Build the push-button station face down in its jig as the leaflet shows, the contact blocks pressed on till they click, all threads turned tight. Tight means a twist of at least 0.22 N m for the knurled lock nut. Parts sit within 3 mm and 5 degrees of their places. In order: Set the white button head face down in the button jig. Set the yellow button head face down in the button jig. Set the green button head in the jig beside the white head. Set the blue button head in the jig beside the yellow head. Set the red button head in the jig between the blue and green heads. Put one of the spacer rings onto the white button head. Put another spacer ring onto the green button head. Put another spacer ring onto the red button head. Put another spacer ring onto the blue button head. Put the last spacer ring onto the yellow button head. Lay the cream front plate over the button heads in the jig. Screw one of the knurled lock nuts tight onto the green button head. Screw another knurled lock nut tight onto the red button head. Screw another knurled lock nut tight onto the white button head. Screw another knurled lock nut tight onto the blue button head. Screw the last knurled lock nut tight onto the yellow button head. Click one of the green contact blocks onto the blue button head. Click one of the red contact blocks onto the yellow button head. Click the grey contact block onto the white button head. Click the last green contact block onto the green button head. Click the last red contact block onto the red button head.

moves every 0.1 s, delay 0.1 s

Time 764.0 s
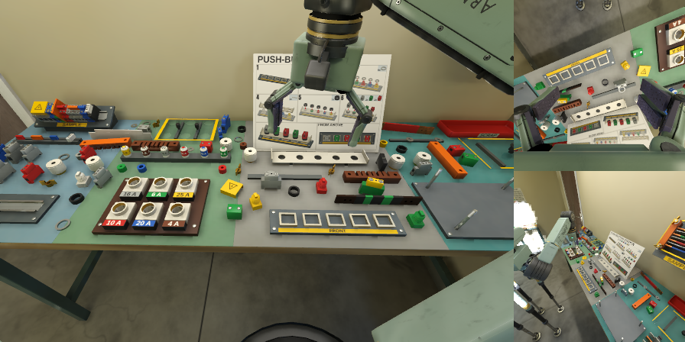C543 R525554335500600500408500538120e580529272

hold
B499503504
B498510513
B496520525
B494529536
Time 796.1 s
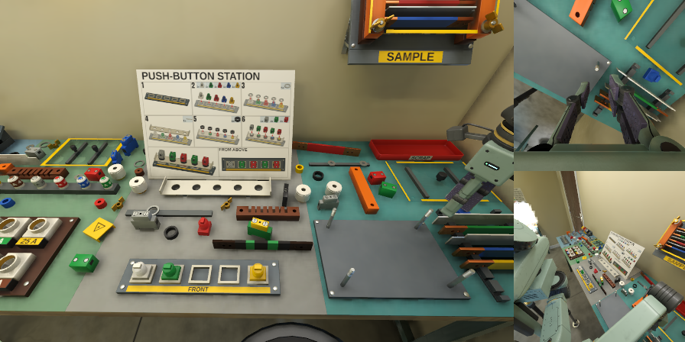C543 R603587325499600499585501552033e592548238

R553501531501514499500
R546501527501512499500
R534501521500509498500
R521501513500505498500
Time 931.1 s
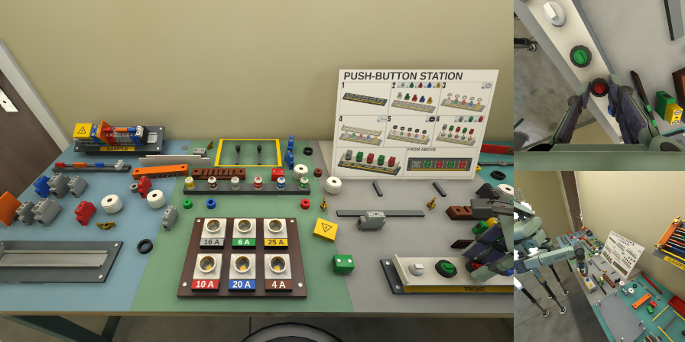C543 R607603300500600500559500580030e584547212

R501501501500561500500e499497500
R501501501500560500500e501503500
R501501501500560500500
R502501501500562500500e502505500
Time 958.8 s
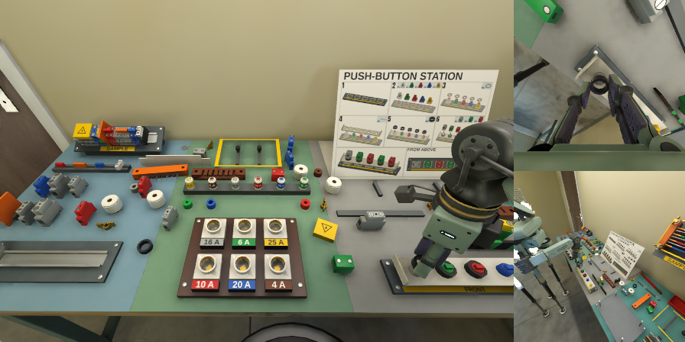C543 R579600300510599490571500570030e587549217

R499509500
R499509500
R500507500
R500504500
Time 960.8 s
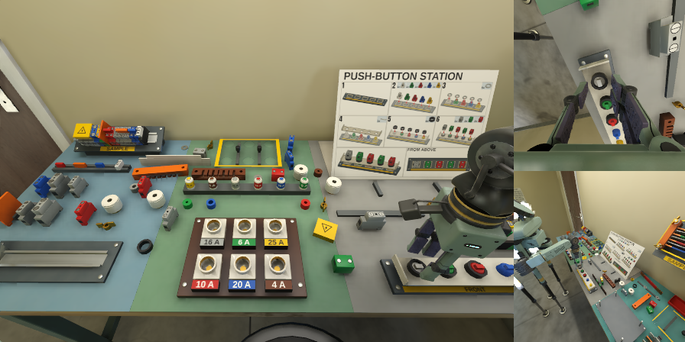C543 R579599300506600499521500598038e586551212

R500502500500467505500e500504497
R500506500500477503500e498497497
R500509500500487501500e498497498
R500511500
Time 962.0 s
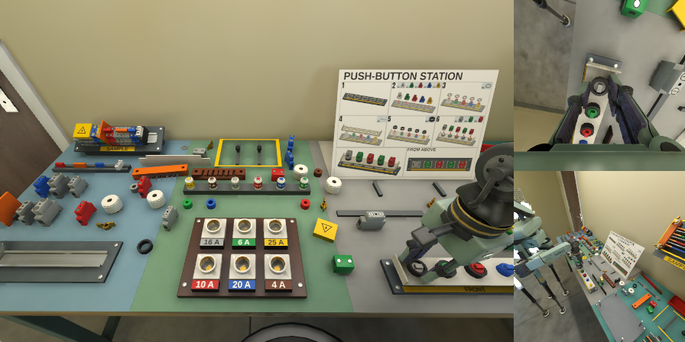C543 R579603300500600500477500597030e585554210

hold
hold
hold
hold
R500501500500522500500
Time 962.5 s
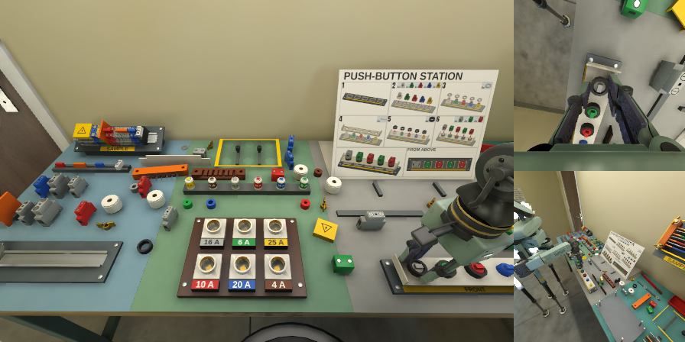C543 R579603300500600501477500597030e585554210

R500501500500544500500
R500501500500556500500
R500501501500557501500
R500501501500557501500e496490500
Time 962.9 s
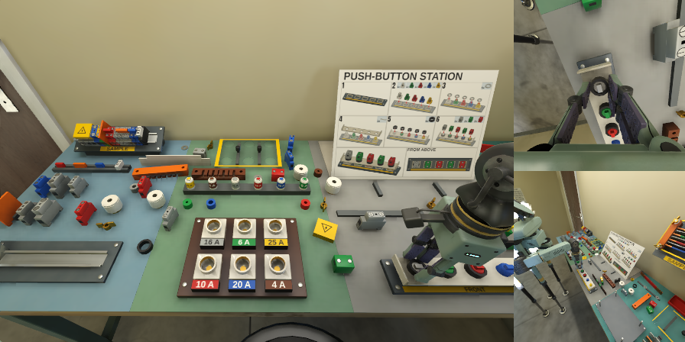C543 R579603300500600500535499594030e583548209

R500501501500557500500e499497500
R500501501500556500500e501502501
R500501501500558500500e500500500
R501501501500557500500e501503500
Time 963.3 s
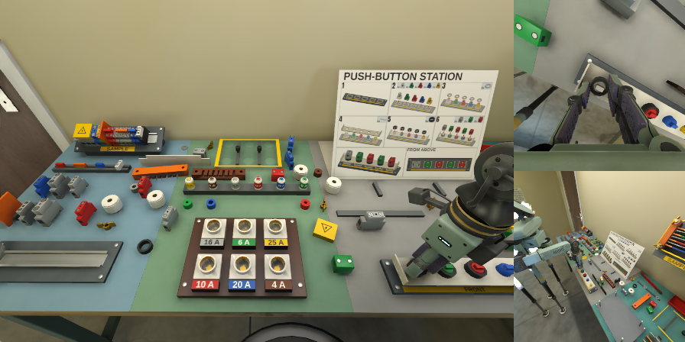C543 R578604300500600500592500539030e582545209

R501501501500557500500e500499500
R501501501500557500500e501502500
R501501500500558500500e499498499
R501501500500557500500e500502499
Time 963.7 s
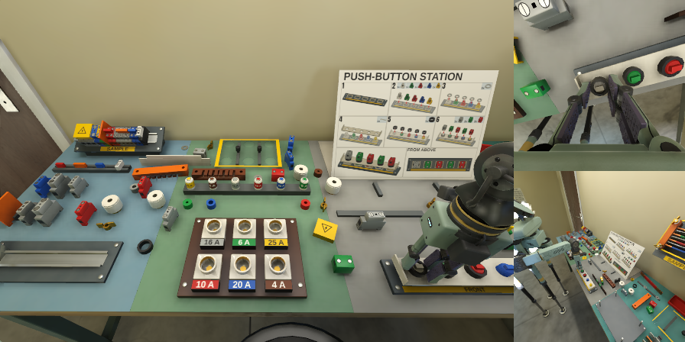C543 R578604300500600500592500461030e582545210

R501501500500558500500e502505500
R501501500500558500500e501503500
R501501500500556500500e501503500
R501501500500557500500e499499500
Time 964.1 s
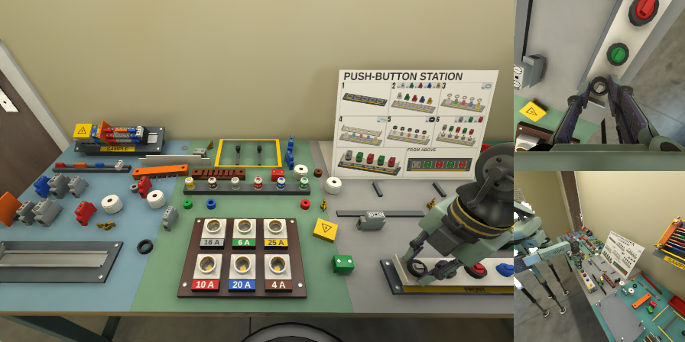C543 R578604300500600500535500406030e582546209

R501501500499553500500e499497500
R501501500500536500500e499498500
R500501500500514500500
hold
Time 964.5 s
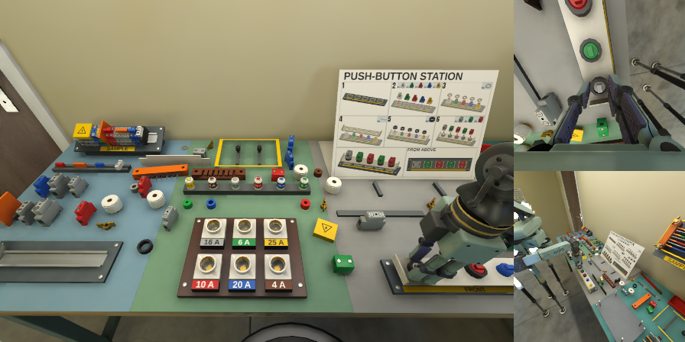C543 R579604300500600500476500403030e582545209

hold
R501501500500500500510
R501501500500500500505
hold
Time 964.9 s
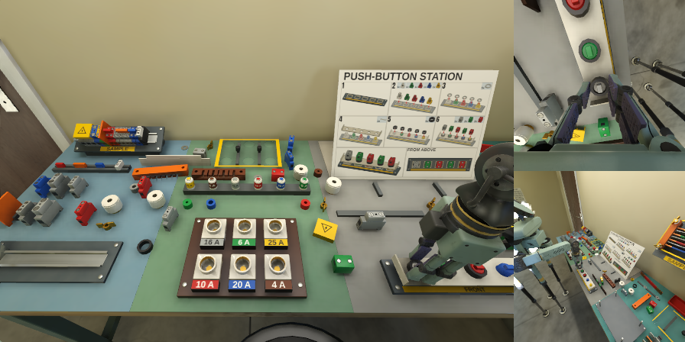C543 R578604300500600500475500403030e582545209

hold
R500499500500496500500
R500497500500476500500
R500494500500455500500
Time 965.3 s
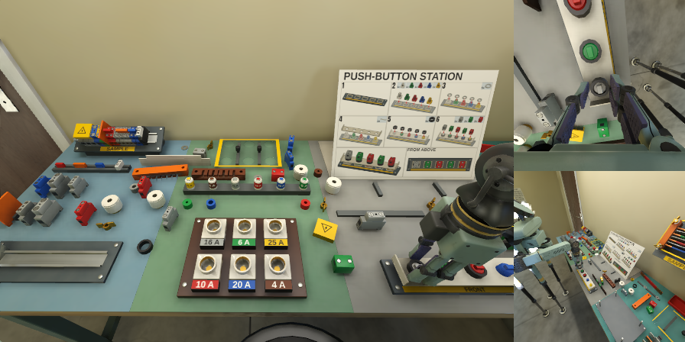C543 R579604300500600500479500402035e582545209

R500493500500444500500
R499494500500441500500
R499496500501440500500e506516503
R500499500501441500500e503509502
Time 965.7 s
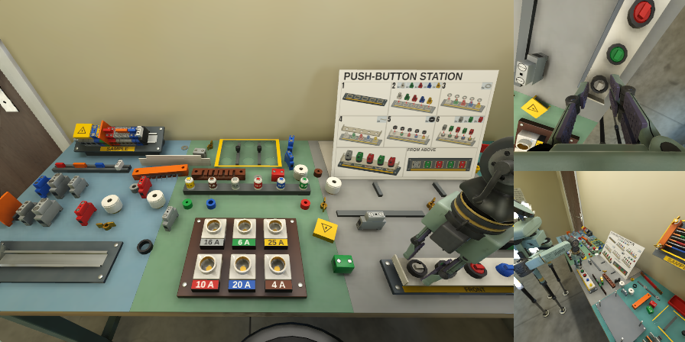C543 R578601300500600500555500416035e585553211

R500500500500441500500e501502500
R500500500500441500500e500500501
R500500500500440500500e498494499
R500500500501441500500e500501500
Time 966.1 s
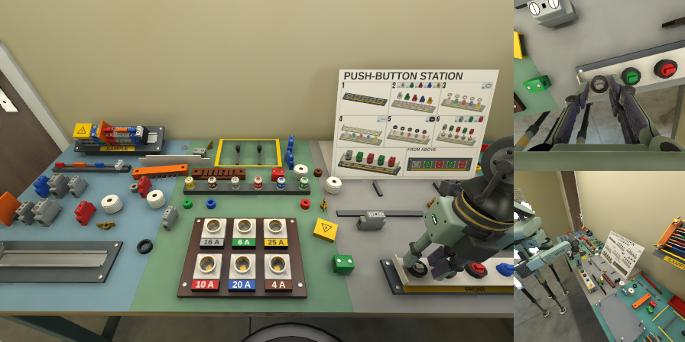C543 R578601300500600500597500475035e586555211

R500500500501441500500e499498499
R500501500500441500500e501503500
R500503500500440499500e499497499
R500506500500441500500e502506500
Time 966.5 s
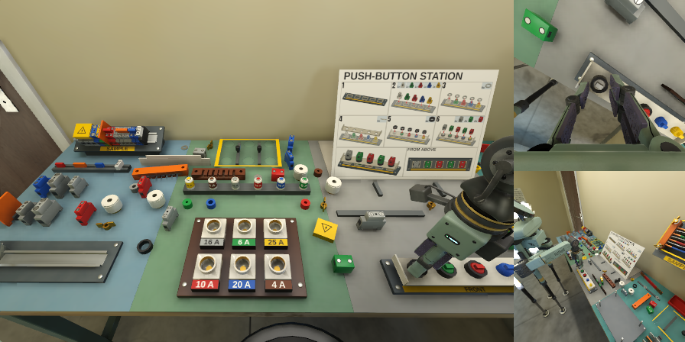C543 R578601300500600500577500564035e586554211

R500507500500441500500e502506499
R500507500500444500500e502507499
R500504500500461500500e501504499
R500501500500481500488e501503500
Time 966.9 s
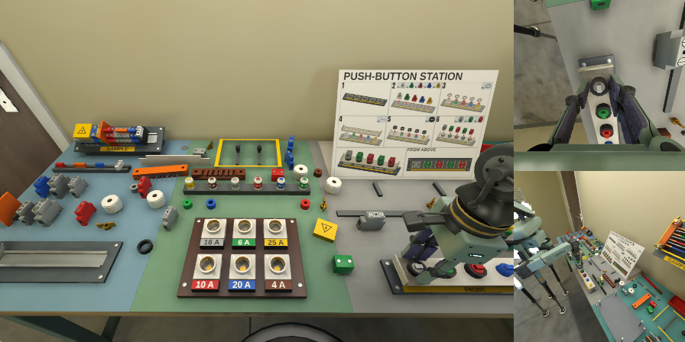C543 R578604300500600500516500599035e586557211

R500500500500496500500
R500500500500507500500
R500500500500528500500
R500500500500547500500
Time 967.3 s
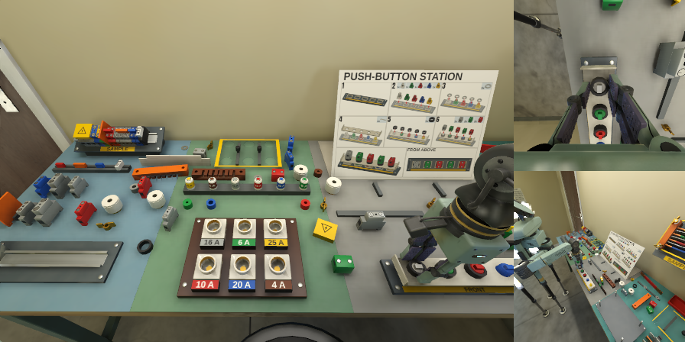C543 R579604300500600500503500600031e587557211

R500500500500558500500
R500500500500560500490
R500500500500560500500
R500500501500559500500e495489500
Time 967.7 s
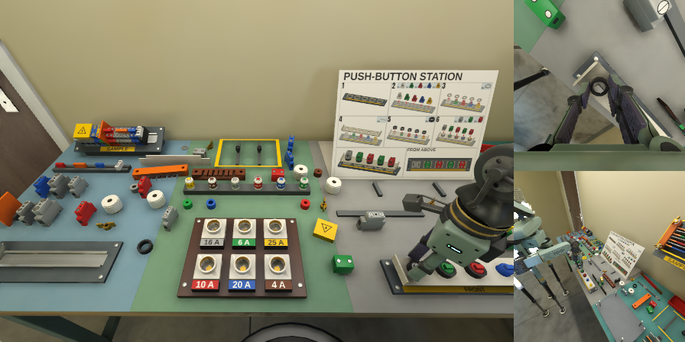C543 R578604300500600500576500565030e583549210

R500500501500560500500e500500501
R500500501500559500500e501502501
R500500501500559500500e501501500
R500500501500560500500e500499501
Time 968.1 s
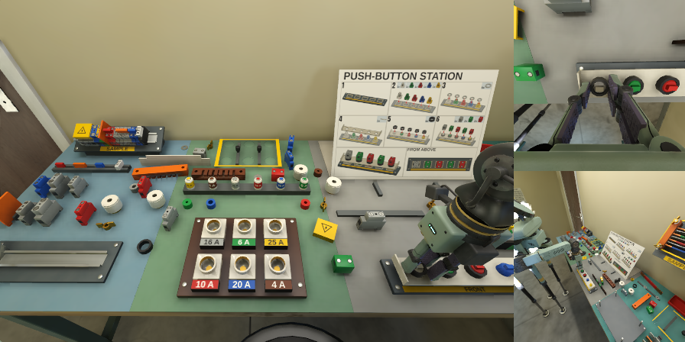C543 R578604300500600500599500486030e582546210

R500500501500559500500e500500500
R500500501500560500500e499498499
R501500501500559500500e502505499
R501500501500559500500e500500499
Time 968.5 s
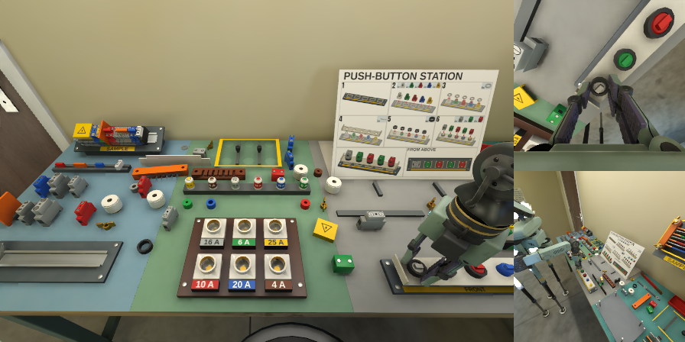C543 R578604300500600500556500417030e582545210

R501501501500559500500e501502499
R501500500500556500500e498497499
R501500500500537500500
R500500500500515500500
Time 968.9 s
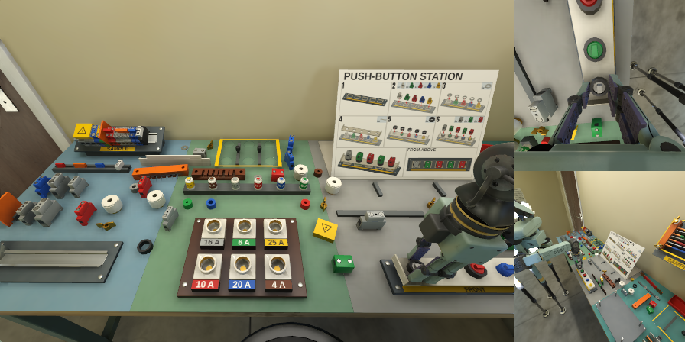C543 R578604300500600500480500402030e582545210

hold
hold
R500500500500500500510
R501500500500500500505
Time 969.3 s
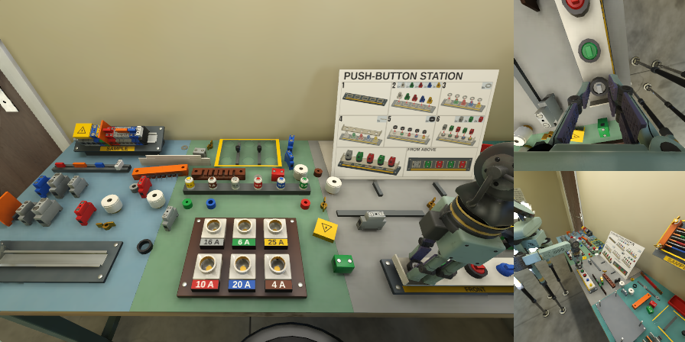C543 R578604300500600500475500403030e581544210

hold
R500500500
R499500500500496500500
R499498500501477500500
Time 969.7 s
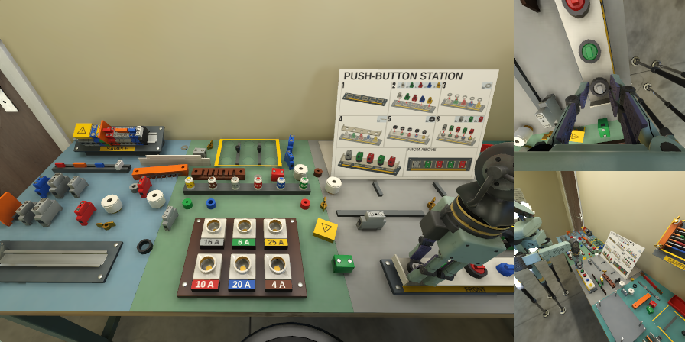C543 R579604300500600500475500403035e581544210

R500495500501456500500
R500493500500444499500
R500493500500442499500
R500495500500440500500
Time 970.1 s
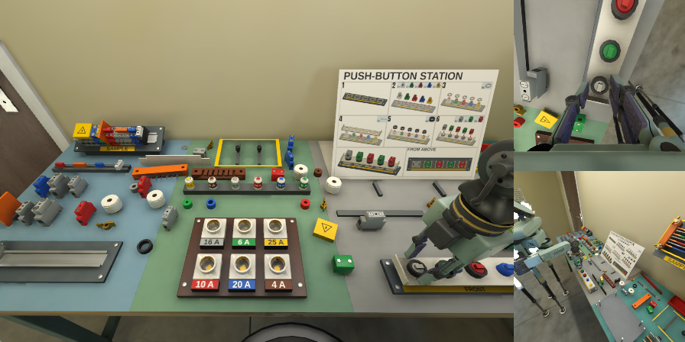C543 R578602300500600500525500403035e584550210

R501498500500440500500e504509503
R500500500500441500500e502504502
R499500500500440500500e499496500
R500501500500441500500e500500500
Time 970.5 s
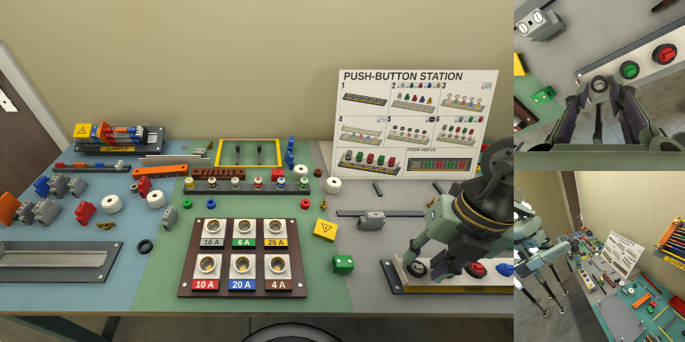C543 R579601300500600500589500455035e586555211

R500500500500440500500e499497498
R500500500500441500500e501503500
R500500500500442500500e500500499
R500503500500441500500e501503499
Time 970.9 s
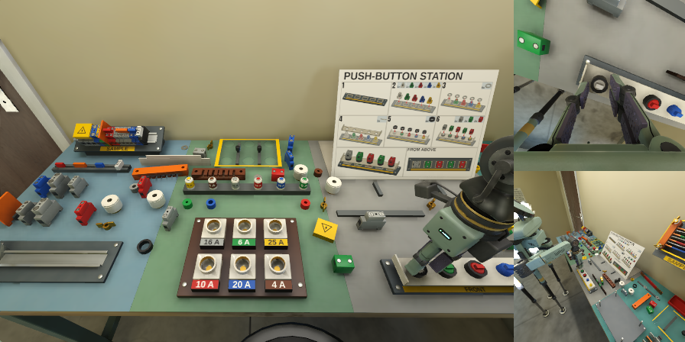C543 R578601300500600500589500545035e586555211

R500506500500441500500e500500499
R500508500500441500500e503510500
R500507500500445500500e500502498
R500504500501461500500e498497498
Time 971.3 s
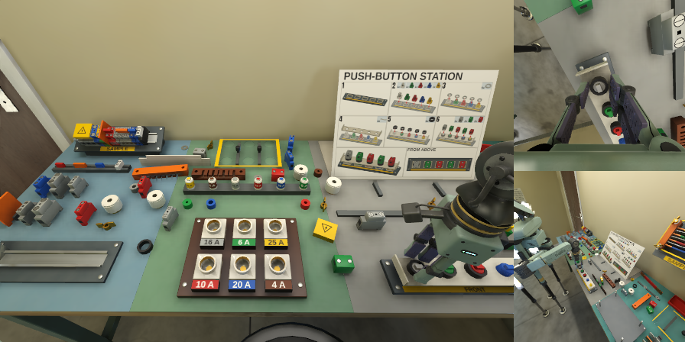C543 R578603300500600500527500596035e586556211

R500501500500480500488
R500500500500496500500
R500500500500507500500
R500500500500528500500
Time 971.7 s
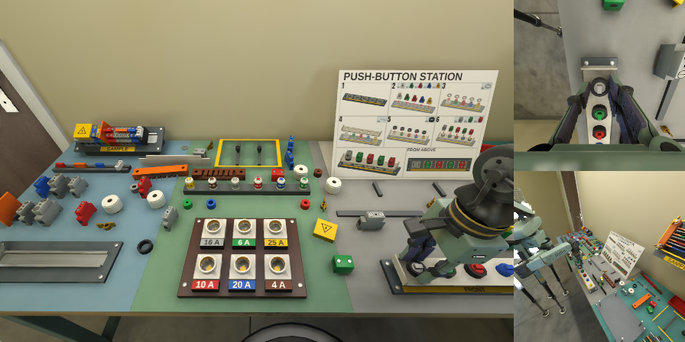C543 R578604300500600500503500600031e586556211

R500500500500547500500
R500500500500558500500
R500500500500560500490
R500500500500559500500e495489499
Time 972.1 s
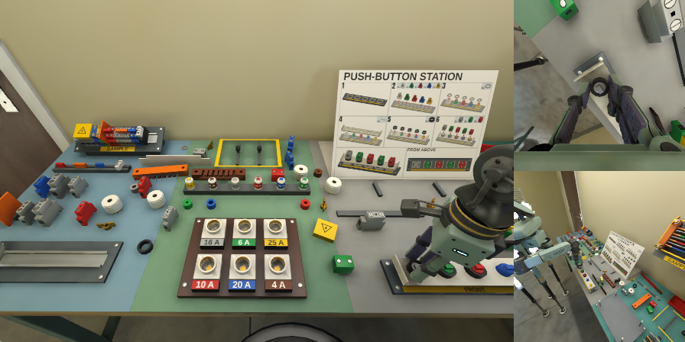C543 R578604300500600500563500578030e584549210

R500500500500558500500
R501500500500559500500e500500501
R501500500499560500500e501501501
R500500500499559500500e503505501
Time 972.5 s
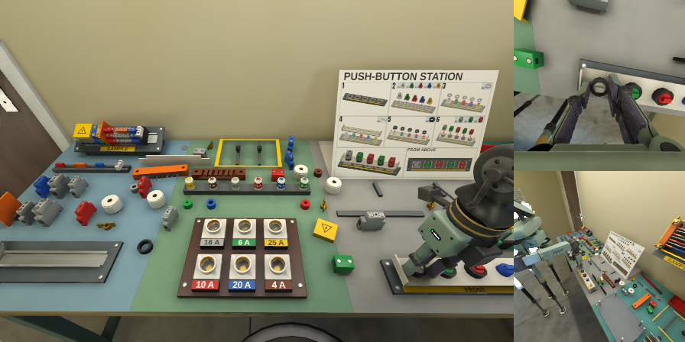C543 R578604300500600501600500507030e582545209

R500500500500560500500e499498500
R500500500500560500500e500500500
R500500500500559500500e501503501
R500500500499559500500e501501501
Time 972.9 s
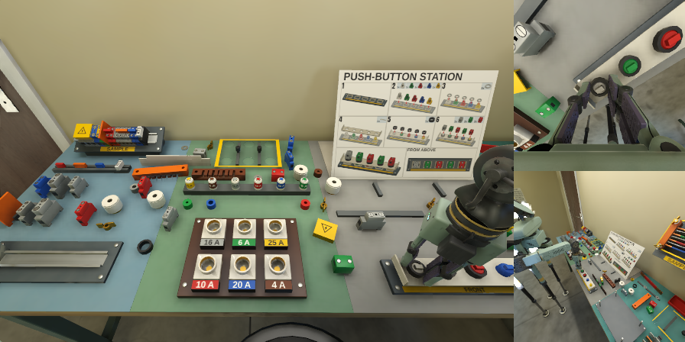C543 R578604300500600501579500438030e582546209

R500500500499558500500e501501501
R500500500500560500500e499497500
R500500500500556500500e499498500
R500500500500537501500
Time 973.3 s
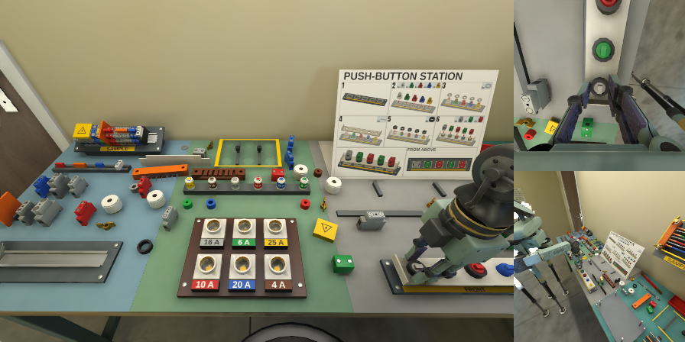C543 R578604300501600500497500400030e582546210

R500500500500515501500
hold
hold
R500500500500500500510
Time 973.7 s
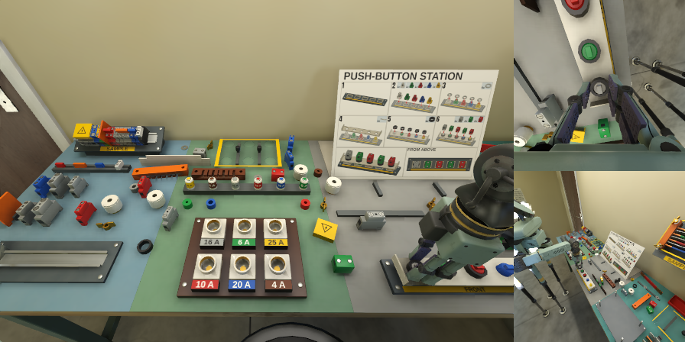C543 R579604300500600500475500403030e582545209

R500500500500500500505
hold
hold
R500500500500496500500
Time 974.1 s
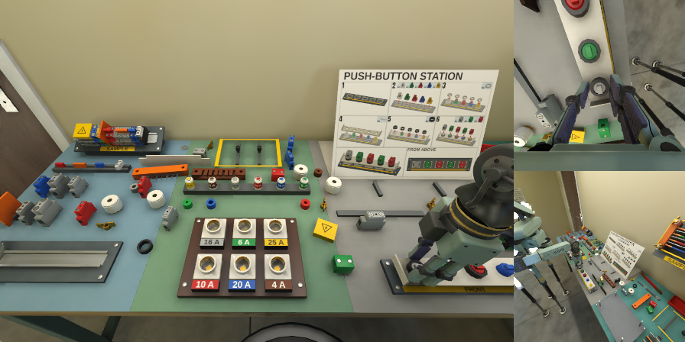C543 R578604300500600500475500403035e582545209

R500497500500477500500
R500494500500455500500
R500493500500444500500
R500494500500441500500
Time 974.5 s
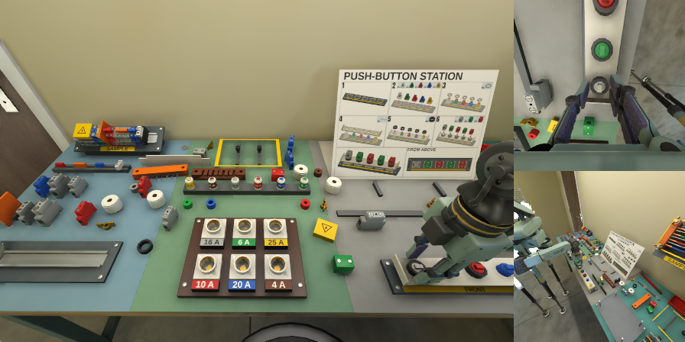C543 R579603300500600500505500400035e583548210

R500496501500441500500e507515505
R500499500500441500500e503507502
R500500500500440500500e501502500
R500500500500441500500e501503499
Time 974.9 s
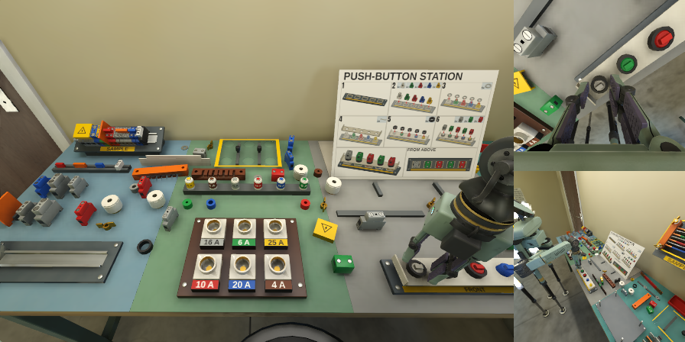C543 R578601300500600500584500445035e586555211

R500500500501442500500e499499499
R499500500500441500500e500500499
R499500499500441500500e499498499
R500501500500441500500e500500500
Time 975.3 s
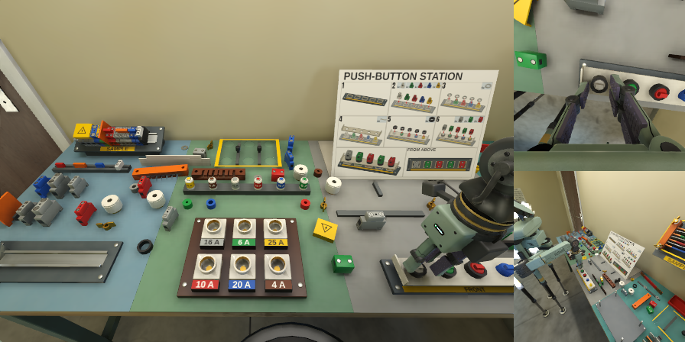C543 R578601300500600500597500523035e586555211

R501503500500441500500e502506500
R500505500500442500500e502506500
R500507500500441500500e503510500
R500507500500444500500e500501498
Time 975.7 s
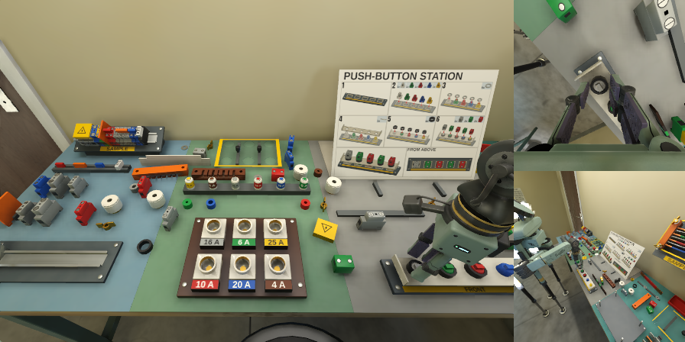C543 R578602300500600500557500582035e586556211

R500505500500460500500e499498498
R500502500500480500488e498495498
R500500500500497500500
R500500500500508500500
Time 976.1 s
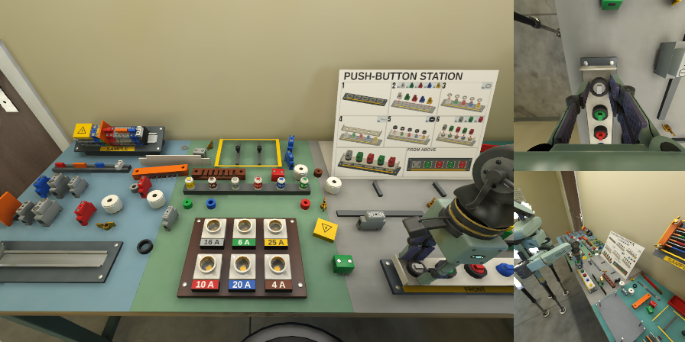C543 R578604300500600500503500600032e586556211

R500500500500527500500
R500500500500546500500
R500500500500557500500
R500500500500558500490
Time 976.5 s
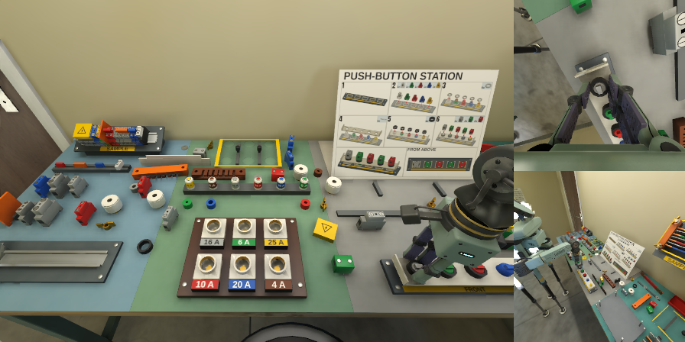C543 R578604300500600500547500588030e585552210

R500500500500559500500e493483499
R500499500500559500500e496491500
R500500500500558500500e501503500
R500500501500560500500e500499501
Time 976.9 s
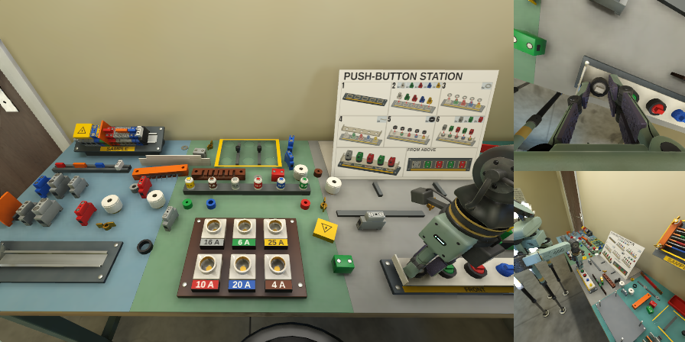C543 R578604300500600500597500525030e582545209

R500500501499558500500e502502501
R500500501500559500500e499496501
R500500500500560500500e501502500
R500500500500560500500e498496499
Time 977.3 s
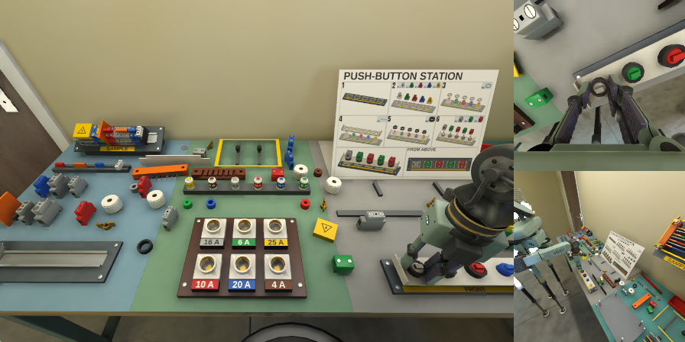C543 R578605300500600500584500446030e582546210

R500500500500558501500e500502500
R500500500500558500500e500501500
R500500501500558500500e502504500
R500500501500555500500
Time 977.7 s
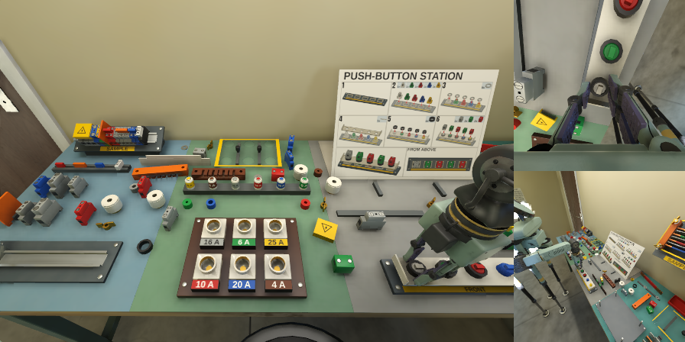C543 R578604300500600500517500401030e582546209

R500500501500536500500
R500499500500515500500e498496499
hold
hold
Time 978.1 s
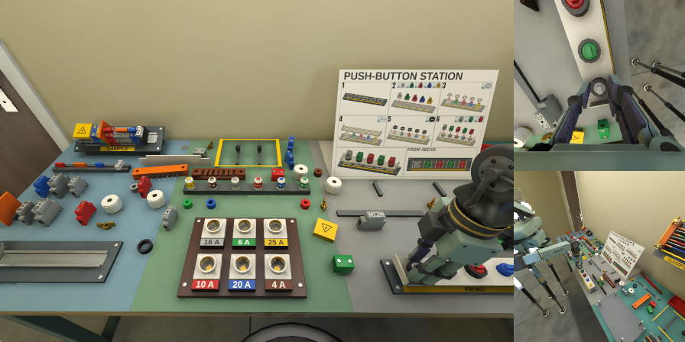C543 R578604300500600500475500403030e581543210

R500500501501500500510
R500500501500500500505
R500500500
hold
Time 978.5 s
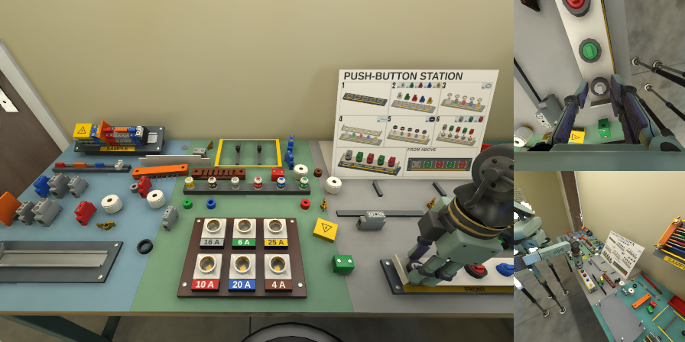C543 R578604300500600500475500403037e581544210

R500500499500496500500
R500497500501477500500
R500494500501456500500
R500493500500445500500
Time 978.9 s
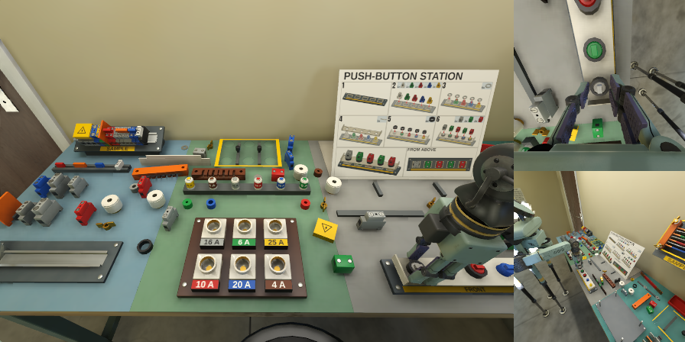C543 R578604300500600501495501400035e582545209

R500494500500443500500
R500496500500442500500
R500498500500442500500e504509503
R500500500500442500500e502504502
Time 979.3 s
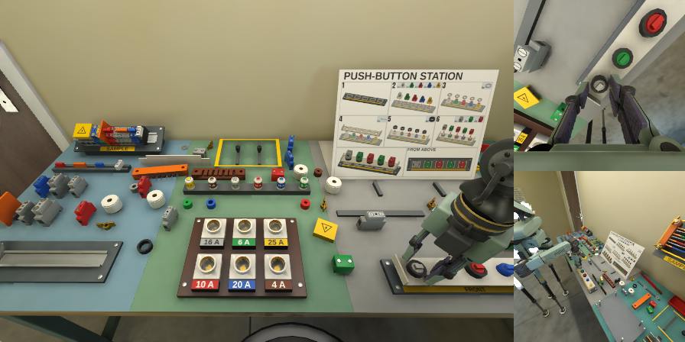C543 R578601300500600501569500428035e586554211

R500500500500441500500e499496500
R500500500500443500500e501502501
R500500500500443500500e500499500
R500500500501442500500e501505500
